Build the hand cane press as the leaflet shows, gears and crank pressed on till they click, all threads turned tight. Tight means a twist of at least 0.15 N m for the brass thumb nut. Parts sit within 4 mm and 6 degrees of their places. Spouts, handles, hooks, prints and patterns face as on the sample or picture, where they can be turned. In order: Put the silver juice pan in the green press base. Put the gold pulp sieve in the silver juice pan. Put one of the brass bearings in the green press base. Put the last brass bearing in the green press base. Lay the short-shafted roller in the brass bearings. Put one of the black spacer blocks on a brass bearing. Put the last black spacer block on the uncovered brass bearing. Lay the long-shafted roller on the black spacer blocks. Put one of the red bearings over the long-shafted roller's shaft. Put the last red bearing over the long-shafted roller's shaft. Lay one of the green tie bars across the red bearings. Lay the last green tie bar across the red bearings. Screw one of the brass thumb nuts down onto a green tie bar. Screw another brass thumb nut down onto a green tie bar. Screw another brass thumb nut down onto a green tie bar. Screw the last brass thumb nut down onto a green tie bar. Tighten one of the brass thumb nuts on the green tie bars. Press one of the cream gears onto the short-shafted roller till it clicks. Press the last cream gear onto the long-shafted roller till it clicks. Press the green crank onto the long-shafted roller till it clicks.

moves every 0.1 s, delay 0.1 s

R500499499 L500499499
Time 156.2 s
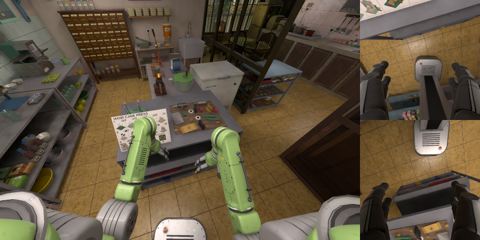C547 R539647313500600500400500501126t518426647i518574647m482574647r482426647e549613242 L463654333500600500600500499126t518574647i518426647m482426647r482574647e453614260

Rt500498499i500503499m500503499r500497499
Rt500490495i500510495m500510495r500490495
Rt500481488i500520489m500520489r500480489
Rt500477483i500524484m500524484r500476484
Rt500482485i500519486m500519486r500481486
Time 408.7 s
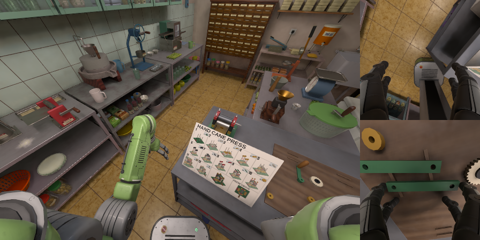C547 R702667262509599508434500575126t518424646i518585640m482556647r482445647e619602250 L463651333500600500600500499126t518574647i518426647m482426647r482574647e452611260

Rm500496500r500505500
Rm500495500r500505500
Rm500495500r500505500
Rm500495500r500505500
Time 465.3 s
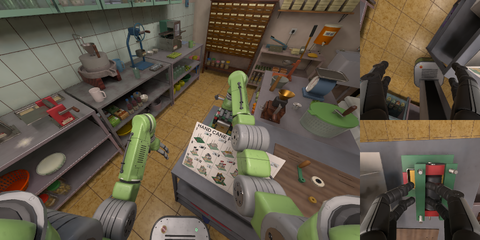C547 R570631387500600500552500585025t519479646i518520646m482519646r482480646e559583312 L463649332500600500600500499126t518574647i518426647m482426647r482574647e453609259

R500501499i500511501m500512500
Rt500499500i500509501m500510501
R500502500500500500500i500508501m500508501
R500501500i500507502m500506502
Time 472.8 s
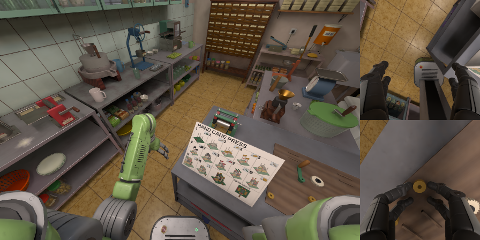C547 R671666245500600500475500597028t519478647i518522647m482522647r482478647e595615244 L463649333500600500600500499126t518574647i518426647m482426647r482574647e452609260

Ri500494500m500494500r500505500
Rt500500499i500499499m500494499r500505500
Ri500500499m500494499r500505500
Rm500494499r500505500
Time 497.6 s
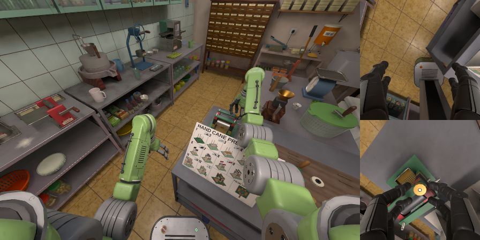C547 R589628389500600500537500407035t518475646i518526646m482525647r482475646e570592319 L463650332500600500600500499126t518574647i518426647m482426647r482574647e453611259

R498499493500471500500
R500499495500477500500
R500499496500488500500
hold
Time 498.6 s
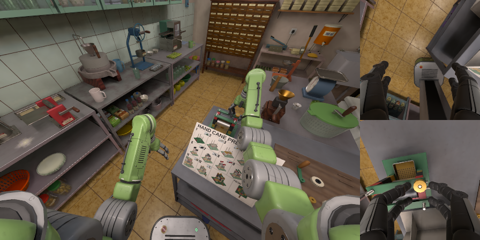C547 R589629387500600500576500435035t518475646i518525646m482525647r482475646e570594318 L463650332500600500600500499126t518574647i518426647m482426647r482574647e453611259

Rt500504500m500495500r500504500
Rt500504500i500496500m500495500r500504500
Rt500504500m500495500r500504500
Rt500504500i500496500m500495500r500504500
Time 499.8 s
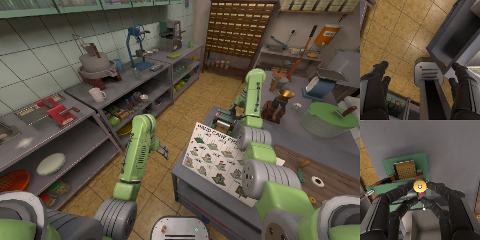C547 R589629387500600500576500435026t518480646i518521646m482507647r482489646e570594318 L463650332500600500600500499126t518574647i518426647m482426647r482574647e453611259

Rr500504500
Rr500505500
Rt500502500i500498500m500496499r500503499
Rt500515494i500478491m500477487r500521488
Rt500503500i500498500m500498499r500504499
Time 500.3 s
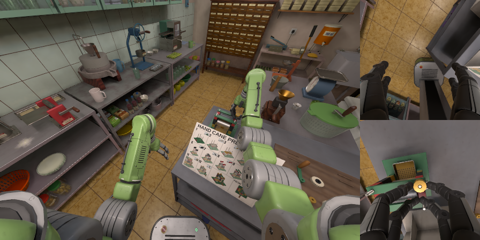C547 R589629387500600500576500435024t518481646i518520646m482505647r482493647e570594318 L463650332500600500600500499126t518574647i518426647m482426647r482574647e453611259

Rt500507498i500491497m500488494r500511495
Rt500519492i500473488m500471482r500528483
Rt500531483i500458474m500458466r500542468
R499498498500503500500t500532481i500457471m500457463r500543465
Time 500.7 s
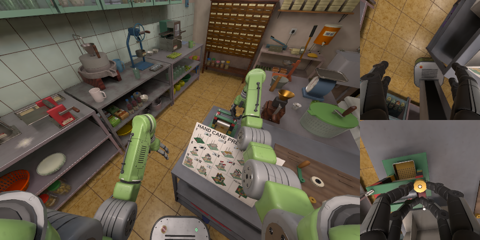C547 R589629387500600500576500435019t518483646i518518646m482504646r482494646e570594318 L463650332500600500600500499126t518574647i518426647m482426647r482574647e453611259

R498498499500513500500i500457472m500457463r500543465
R497498501500524500500
R496498502500537500500t500531482
R496498504501547500500
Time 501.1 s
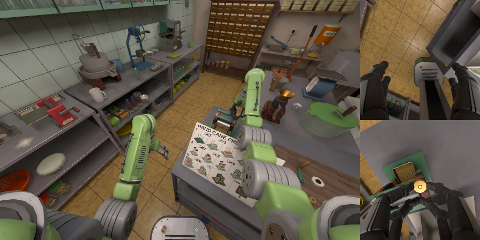C547 R588629388499600500562500422018t518484645i518518645m482503646r482495646e569593318 L463650332500600500600500499126t518574647i518426647m482426647r482574647e453611259

R497498506500553499500
R498498506500556500500
R500498506501557500500
R502498506500557500500
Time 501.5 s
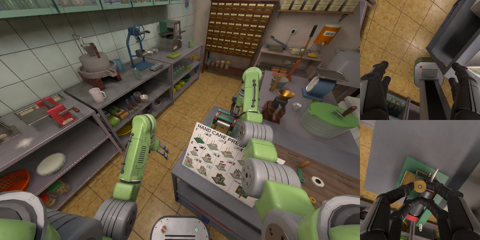C547 R587629391500600500491500400018t518484645i518518645m482503646r482495646e569589319 L463650332500600500600500499126t518574647i518426647m482426647r482574647e452611259

R504498505500557500500
R505498504500558500500
R506498503500558500500
R507498501500557499500
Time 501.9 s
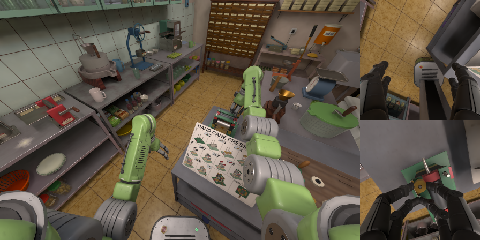C547 R589629394499600500413499451018t518484645i518518645m482503646r482495646e570582321 L463650332500600500600500499126t518574647i518426647m482426647r482574647e452611259

R507498499500557499500
R507498498501557500500e504496500 Le500499502
R507498496501557500500e504499499
R507498495500557500500e504496498
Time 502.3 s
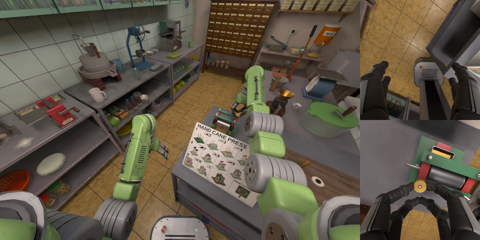C547 R593629395500600500403500523018t518484645i518518645m482503646r482495646e571577321 L463650332500600500600500499126t518574647i518426647m482426647r482574647e452610259

R506498493500557500500
R504498492500557500500
R503498491500557500500
R501498490500557500500
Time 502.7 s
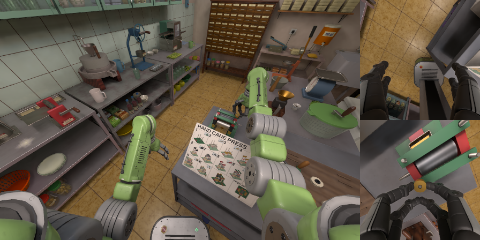C547 R596630392500600500462500593018t518483645i518518645m482503646r482495646e573577319 L463651332500600500600500499126t518574647i518426647m482426647r482574647e453611259

R499498490500557500500e499501493
R498498490500557500500e499506495
R496498491500558501500e498506496
R495498492500558501500e498505495
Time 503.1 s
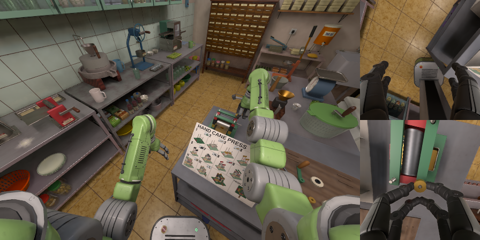C547 R595630388500600500545500589018t518483645i518518645m482503646r482495646e572578316 L463651332500600500600500499126t518574647i518426647m482426647r482574647e453611259

R493498493500557500500e496503496
R492498494500557500500e495502497
R492498496500557500500e496502499
R491498497500557500500
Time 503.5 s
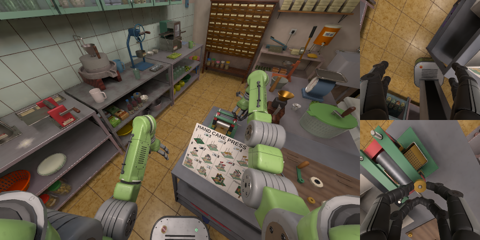C547 R592631386500600500597500525018t518483645i518518645m482503646r482495646e571581313 L463652332500600500600500499126t518574647i518426647m482426647r482574647e453611259

R492498499500554500500e496498501
R493498500500548500500e497500503
R494498500500538500500
R496498500500527500500
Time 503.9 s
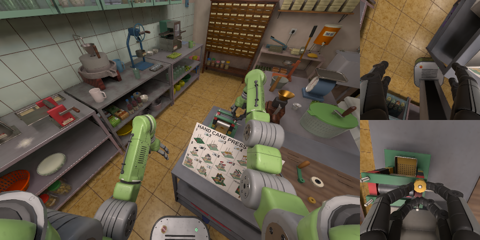C547 R589630386500600500588500452018t518484645i518518645m482503646r482495646e569580313 L463651332500600500600500499126t518574647i518426647m482426647r482574647e453611259

R498498499501514500500
hold
R499498498500500500500
hold
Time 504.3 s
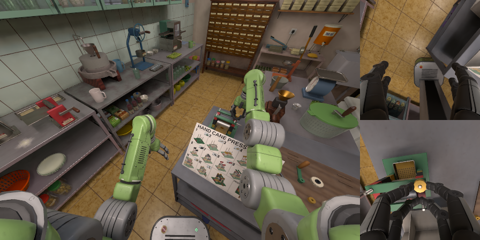C547 R589630387500600500577500437018t518483645i518518645m482503646r482495646e568578312 L463651332500600500600500499126t518574647i518426647m482426647r482574647e453611259

hold
Rt500521490i500469484m500468479r500531480
R500498497500499500500t500505498i500492497m500492496r500508496
R500498497500497500500t500499500i500501500m500501500r500499500
R500498498501495500500t500499500m500501500r500499500
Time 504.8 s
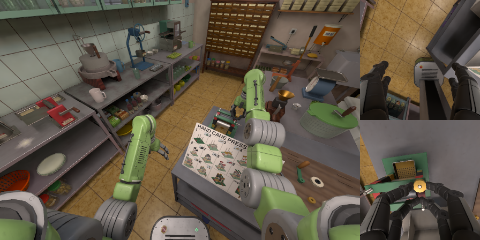C547 R589630387500600500578500437020t518482646i518518646m482504647r482494646e568578313 L463651332500600500600500499126t518574647i518426647m482426647r482574647e452611259

R501499498501488500500t500499500i500502500m500501500r500499500
R502499498500479500500i500502500m500501500r500499500
R504499500500467500500t500494500i500507500m500508499r500492500
R506499503500457500500t500491500i500509500m500516499r500484500
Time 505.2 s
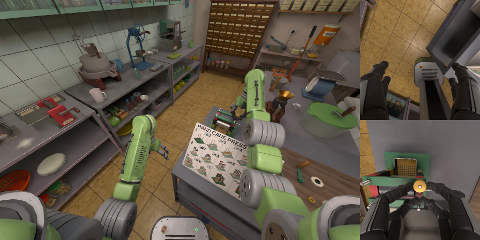C547 R590630387500600500591501458026t518480646i518521646m482507647r482491647e569579313 L463651332500600500600500499126t518574647i518426647m482426647r482574647e453611259

R505499505500451499500t500493500m500517500e504507509 Le500499502
R503499507501448499500t500498500i500502500r500490500e503507510 Le500498501
R500499505500447500500t500502500i500499500e502506508 Le500498501
R499497502500446500500i500497501
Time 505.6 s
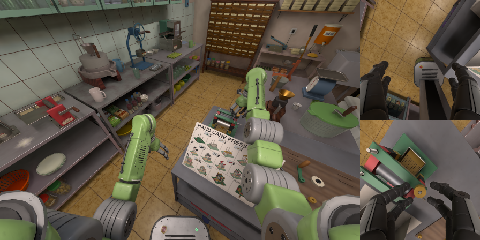C547 R592629390500600500595500530040t518472646i518528646m482524647r482476647e570580316 L463650332500600500600500499126t518574647i518426647m482426647r482574647e452609259

R498499500500446500500
R498500499500446500500
R499499499501446500500i500499500
R500499498501446500500
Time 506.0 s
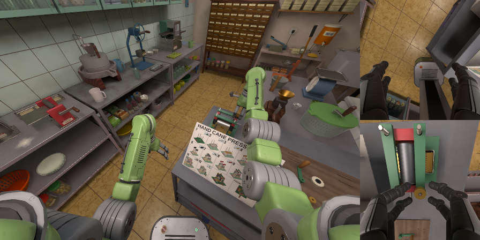C547 R591629390500600500544500590036t518474646i518526647m482525647r482475647e571583318 L463650332500600500600500499126t518574647i518426647m482426647r482574647e452609259

R501499498500447500500
R502499499500446499500
R503498503500446500500
R504499505500447500500
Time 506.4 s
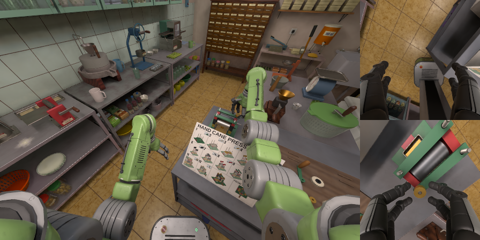C547 R592629391500600500465500594036t518474646i518526647m482525647r482475647e571585318 L463650332500600500600500499126t518574647i518426647m482426647r482574647e452609259

R503498506500449500500
R500499506500453499500
R497498505501462500500
R497499502501473500500
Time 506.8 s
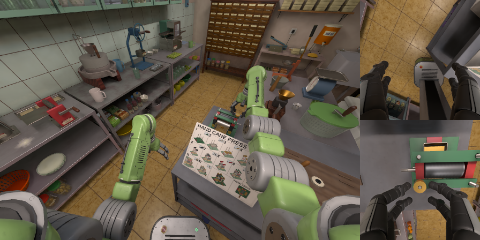C547 R593629394500600500416500554036t518474646i518526647m482525647r482475647e572582321 L463650332500600500600500499126t518574647i518426647m482426647r482574647e452609259

R498499499500485500500
hold
hold
hold
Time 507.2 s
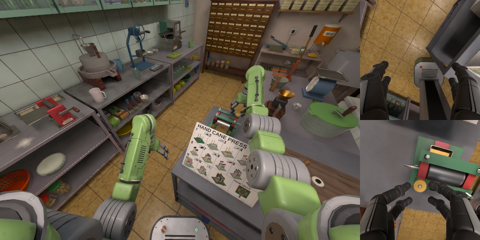C547 R593629395499600500405499530036t518474646i518526647m482525647r482475647e572581322 L463650332500600500600500499126t518574647i518426647m482426647r482574647e452609259

Rt500504501i500495500m500495500r500505500
hold
Rt500504500i500495500m500495500r500505500
Rt500506500i500495500m500495500r500505500
Rt500506500i500495500m500495500r500505500
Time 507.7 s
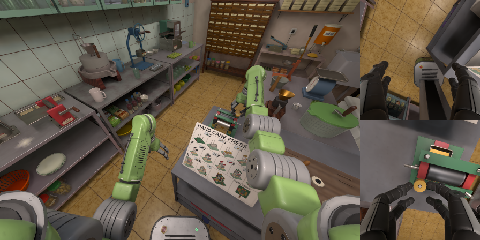C547 R593629395499600500405499530026t518479647i518521647m482520647r482480647e572581322 L463650332500600500600500499126t518574647i518426647m482426647r482574647e452609259

Rt500505500i500499500m500495500r500505500
Rt500500499i500500499m500495500r500505500
Rm500495500r500505500
Rm500494500r500505500
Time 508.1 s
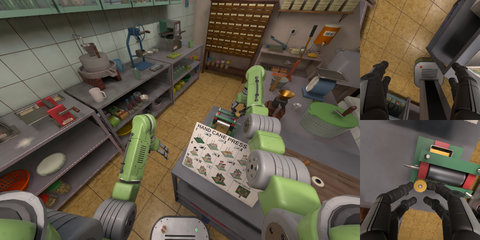C547 R593629395499600500405499530024t518481647i518521647m482514647r482486647e572581322 L463650332500600500600500499126t518574647i518426647m482426647r482574647e452609259

Rm500494500r500505500
Rm500494500r500505500
Rm500494500r500505500
Rm500498499r500503500
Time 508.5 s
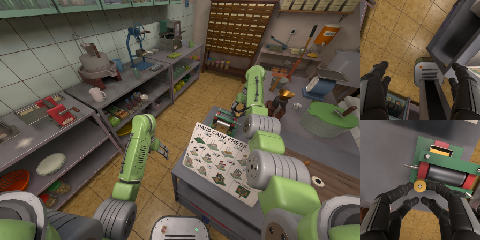C547 R593629395499600500405500530025t518480646i518521647m482507647r482492647e572581322 L463650332500600500600500499126t518574647i518426647m482426647r482574647e452609259

Rt500513495i500481493m500483490r500517491
Rt500525489i500465482m500467477r500533478
Rt500532482i500455471m500458466r500541466
R500498498501505499500
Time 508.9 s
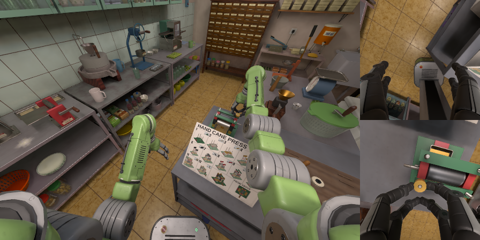C547 R593629395499600500405500530019t518483646i518518646m482504645r482494646e572581322 L463650332500600500600500499126t518574647i518426647m482426647r482574647e452609259

R501498497501516500500t500531482r500541467
R502498497500523500500
R502498497500525500500
R501498497500520500500
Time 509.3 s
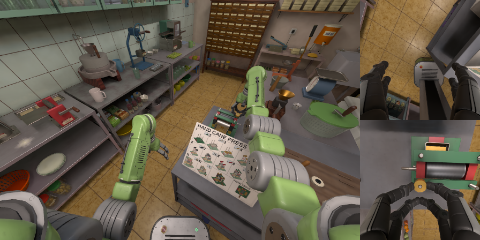C547 R594629394500600500413500548018t518484645i518518646m482504645r482495645e572581321 L463650332500600500600500499126t518574647i518426647m482426647r482574647e452609259

R500498498500510500500
hold
hold
R500498497500511500500e501502501 Le500499501
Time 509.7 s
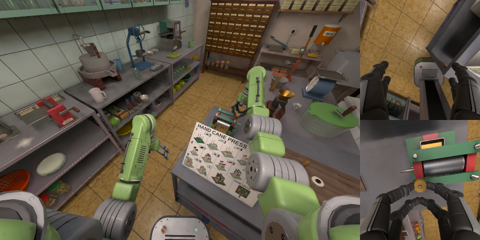C547 R594629394500600500423500564018t518484645i518518646m482504645r482495645e572581321 L463650332500600500600500499126t518574647i518426647m482426647r482574647e452609259

R501498496500521500500
R501498496500525500500
R501498496500524500500
R500498497500515500500
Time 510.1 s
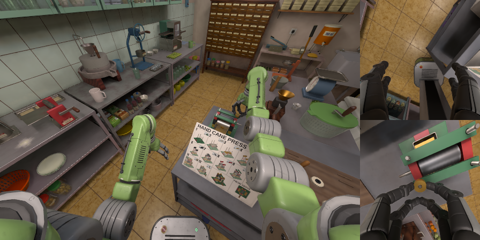C547 R595629393500600500444500583018t518484645i518518646m482504645r482495645e573583321 L463650332500600500600500499126t518574647i518426647m482426647r482574647e452609259

hold
R499498499500501500500
hold
hold
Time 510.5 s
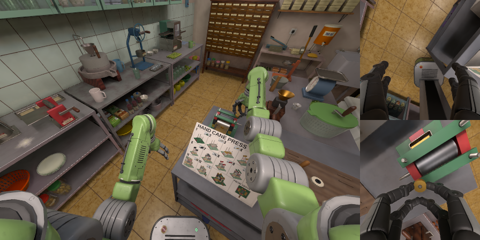C547 R595629393500600500452500588018t518484645i518518645m482504645r482495645e573583320 L463650332500600500600500499126t518574647i518426647m482426647r482574647e452609259

R500498497501511500500
R500498496501521500500
R500498495500525500500
R500498495500524500500
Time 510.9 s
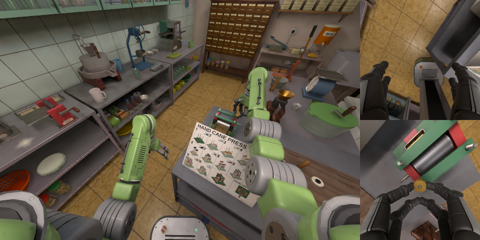C547 R596629392500600501466500594018t518483645i518518645m482504645r482495645e573584320 L463650332500600500600500499126t518574647i518426647m482426647r482574647e452609259

R500498497500515500500e501502500 Le500499501
R500498498500506500500e501500502 Le500504502
hold
hold
